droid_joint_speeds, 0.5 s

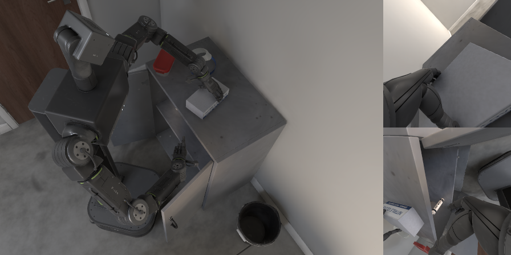R joints 39 21 -89 81 113 -28 97, 353 133 942, -17 98 14, -2 14 -99, 81, tips 13 -10 103, 18 89 104, 3 90 105, -11 90 102, -24 88 86. L joints -14 70 -13 99 65 -32 -15, 421 435 954, 2 15 -99, -90 43 5, 81, tips 11 29 91, 17 -105 94, 4 -105 95, -11 -104 93, -24 -97 79. Torso joints 913. Camera 484 -525 2223, -7 50 -86, 97 22 5

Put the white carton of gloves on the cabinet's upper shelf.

[0.00, 0.00, 0.00, 0.00, 0.00, 0.00, 0.00, 0.00, 0.000, 0.000, 0.000, 0.000, 0.000, 0.000, 0.000, 0.000, 0.000, 0.000, 0.000, 0.000, 0.000, 0.000, 0.000, -0.37, -0.40, 0.39, 0.47, -0.94, -0.49, 0.93, 0.00, 0.003, 0.001, -0.001, 0.000, 0.000, 0.000, 0.000, 0.000, 0.000, 0.000, 0.000, 0.002, 0.000, 0.000, 0.000, 0.000]
